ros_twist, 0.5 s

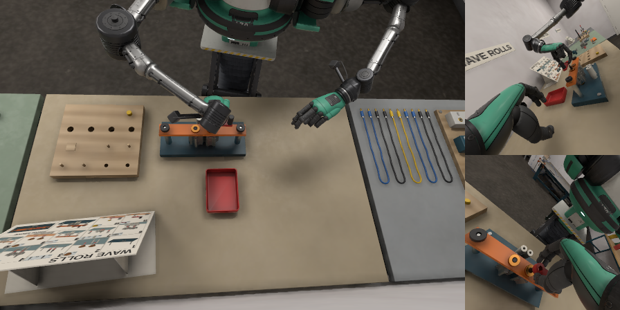R 389 -49 176, 0 6 -100, -98 -17 -1, 19, tips 16 29 124, 24 63 125, 6 63 125, -10 43 56, -22 41 51. L 338 243 175, 32 -39 -87, -55 67 -50, 50, tips 15 -14 124, 24 -79 126, 6 -79 126, -10 -41 66, -22 -39 59. Base. Camera 827 5 924, -41 3 -91, -13 99 9

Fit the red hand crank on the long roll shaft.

right_twist: {linear: {x: -0.006, y: -0.003, z: -0.010}, angular: {x: 0.09, y: 0.06, z: 0.03}}
right_gripper: {position: 0.004}
right_thumb: {thumb_x: 0.000, thumb_y: 0.000, thumb_z: 0.000}
right_index: {index_x: 0.000, index_y: 0.000, index_z: 0.000}
right_middle: {middle_x: 0.000, middle_y: 0.000, middle_z: 0.000}
right_ring: {ring_x: 0.000, ring_y: 0.000, ring_z: 0.000}
right_little: {little_x: 0.000, little_y: 0.000, little_z: 0.000}
left_twist: {linear: {x: 0.000, y: 0.000, z: 0.000}, angular: {x: 0.00, y: 0.00, z: 0.00}}
left_gripper: {position: 0.050}
left_thumb: {thumb_x: 0.000, thumb_y: 0.000, thumb_z: 0.000}
left_index: {index_x: 0.000, index_y: 0.000, index_z: 0.000}
left_middle: {middle_x: 0.000, middle_y: 0.000, middle_z: 0.000}
left_ring: {ring_x: 0.000, ring_y: 0.000, ring_z: 0.000}
left_little: {little_x: 0.000, little_y: 0.000, little_z: 0.000}
cmd_vel: {linear: {x: 0.000, y: 0.000}, angular: {z: 0.000}}
